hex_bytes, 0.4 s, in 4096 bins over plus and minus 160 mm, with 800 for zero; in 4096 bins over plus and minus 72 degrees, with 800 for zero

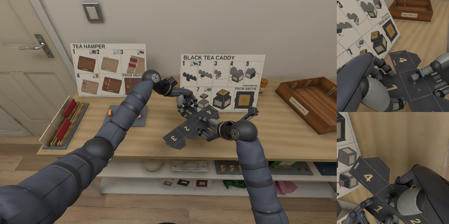R 138 511 420, -64 17 75, 25 97 0, 0, tips 16 43 123, 21 54 125, 4 51 124, -13 48 122, -28 50 110. L 96 497 455, 38 82 -43, -75 0 -66, 31, tips 17 -16 124, 16 -79 126, 7 -45 63, -10 -42 56, -22 -42 51. Camera 640, 0 74 67, 100 0 0

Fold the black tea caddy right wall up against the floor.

800800800800800800FFF80080080080080080080080080080780D7FE800800800800800800800800800D5C7FB87F8147F677C81480080D85A7FF80D82780580E839
